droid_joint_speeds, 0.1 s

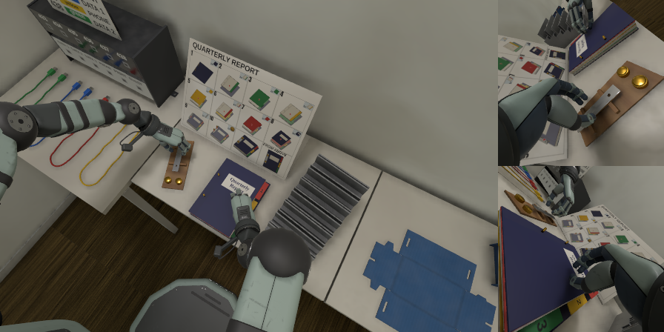R joints 88 -10 0 88 -46 52 -52, 499 12 41, 35 30 -89, 69 55 46, 12, tips 14 30 102, 20 55 106, 5 55 105, -8 33 56. L joints 89 32 23 57 -18 -37 -90, 555 271 47, -1 0 -100, -37 93 1, 27, tips 13 -20 104, 20 -60 105, 5 -60 105, -9 -34 56. Torso joints 783. Base. Camera 306 -150 841, 36 22 -91, 48 -88 -2

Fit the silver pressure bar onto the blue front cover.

[0.02, 0.00, -0.01, 0.03, -0.03, 0.01, -0.01, 0.37, 0.000, 0.000, 0.000, 0.000, 0.000, 0.000, 0.000, 0.000, 0.000, 0.000, 0.000, 0.000, -0.27, -0.07, 0.10, -0.30, -0.07, -0.09, -0.01, 0.64, 0.000, 0.000, 0.000, 0.000, 0.000, 0.000, 0.000, 0.000, 0.000, 0.000, 0.000, 0.000, 0.000, 0.000, 0.000, 0.00]
